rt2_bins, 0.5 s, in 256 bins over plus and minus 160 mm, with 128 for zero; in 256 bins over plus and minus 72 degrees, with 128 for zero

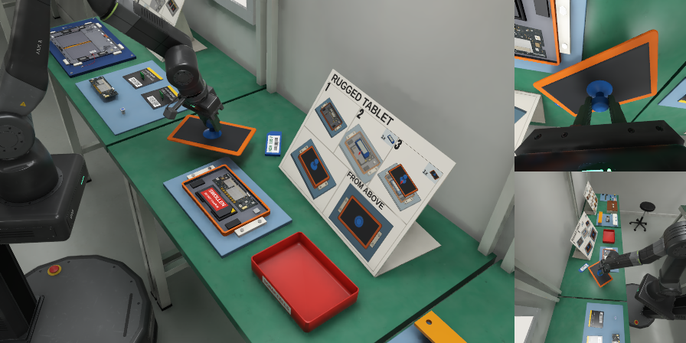R 526 151 97, 26 27 -93, -74 67 -1, 29. Base. Camera 591 -974 887, 4 76 -65, 100 -6 -1

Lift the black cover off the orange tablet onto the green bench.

0 120 178 90 131 126 150 255 128 128 128
